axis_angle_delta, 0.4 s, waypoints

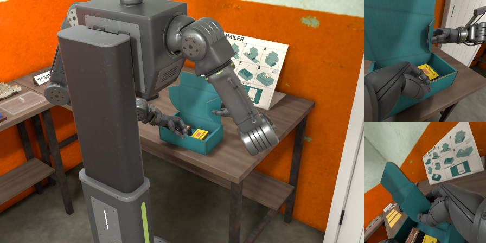R 398 -65 135, -26 95 -18, 97 26 0, 24, tips 11 24 103, 17 59 105, 3 63 104, -10 58 102, -23 60 92. L 273 4 55, -9 -69 -72, -99 14 0, 0, tips 15 -36 102, 20 -47 104, 3 -46 104, -10 -45 102, -23 -45 92. Base. Camera -758 -733 879, 70 50 -51, 56 -82 -3

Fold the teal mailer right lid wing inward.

right position: 0.5 0.4 0.0; rotation: 0.00 0.02 -1.00 7.7; gripper: 2.1; thumb: 0.1 0.3 -0.1; index: 0.0 -0.1 0.0; middle: 0.0 0.0 0.0; ring: 0.0 0.0 0.0; little: 0.0 -0.1 0.0
left position: -0.2 0.0 -0.5; rotation: 0.39 0.92 0.03 0.5; thumb: -0.2 -2.4 -1.4; index: -0.3 1.2 -0.5; middle: 0.0 0.5 -0.2; ring: 0.0 0.2 0.0; little: 0.0 -0.1 0.0
base: 0.0 0.0 0.0
